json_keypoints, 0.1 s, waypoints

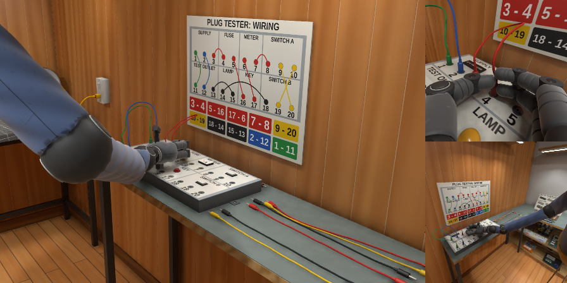R 845 169 72, 70 69 -17, 71 -70 9, 0, tips 0 -12 159, 15 7 158, -15 11 161. Base. Camera 244 -1148 546, 47 83 -30, 87 -49 1
{"arm": {"points": [761.3, 86.0, 92.0, 838.2, 176.2, 70.9, 852.4, 162.3, 72.7], "thumb": [0.0, -12.3, 159.5], "index": [15.2, 6.5, 158.3], "middle": [-15.2, 11.4, 160.6]}, "base": [0.0, 0.0, 0.000]}

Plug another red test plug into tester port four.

{"arm": {"points": [761.2, 85.0, 90.0, 838.2, 175.5, 70.1, 852.4, 161.5, 71.8], "thumb": [0.0, -12.3, 157.1], "index": [15.2, 11.5, 158.8], "middle": [-15.2, 10.9, 158.7]}, "base": [0.0, 0.0, -0.001]}
